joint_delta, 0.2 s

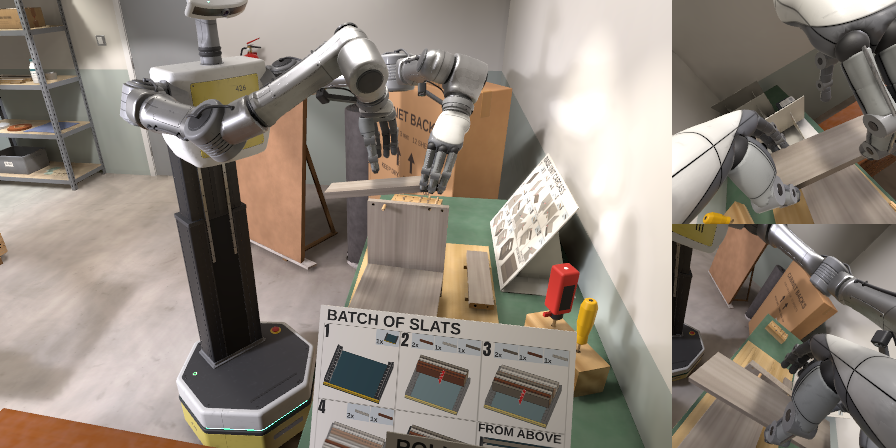R joints 87 18 -31 58 98 -104 -64, 699 37 1164, 9 5 -99, -54 84 0, 83, tips 10 1 134, 25 101 136, 6 100 135, -11 102 131. L joints 89 40 -63 60 110 -69 -18, 796 100 1123, -14 -10 -98, -54 84 -1, 53, tips 13 -16 134, 25 -85 135, 7 -86 135, -11 -86 131. Torso joints 856. Base. Camera 1393 -668 1509, -68 57 -45, 65 76 -3

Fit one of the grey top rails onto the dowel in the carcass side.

R497503501508501500505500t500500500i500500500m500501500r500500500 L500501501504501500504485t503445477i497533491m499518495r500509498
